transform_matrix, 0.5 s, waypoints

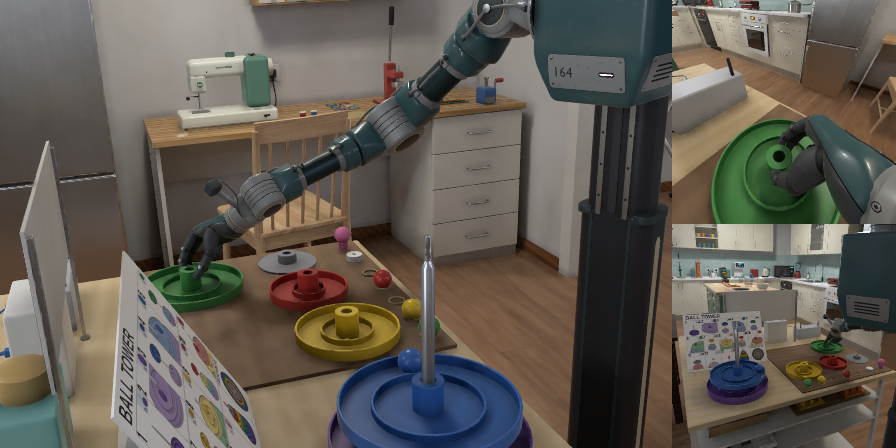R 507 -611 52, 56 -3 -83, -6 -100 -1, 33, tips 15 22 124, 23 70 125, 6 71 125, -10 40 60, -21 40 54. Base. Camera 1191 637 616, -62 -71 -33, -74 67 -5
matrix: 0.827 -0.061 0.559 0.507 -0.055 -0.998 -0.028 -0.611 0.559 -0.008 -0.829 0.052; gripper: 0.033; thumb: 0.015 0.022 0.124; index: 0.023 0.070 0.125; middle: 0.006 0.071 0.125; ring: -0.010 0.040 0.060; little: -0.021 0.040 0.054
base: 0.000 0.000 0.000

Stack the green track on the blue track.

matrix: 0.824 0.067 0.563 0.511 0.050 -0.998 0.045 -0.542 0.565 -0.009 -0.825 0.131; gripper: 0.018; thumb: 0.018 0.050 0.115; index: 0.022 0.055 0.121; middle: 0.006 0.058 0.121; ring: -0.011 0.042 0.056; little: -0.021 0.041 0.051
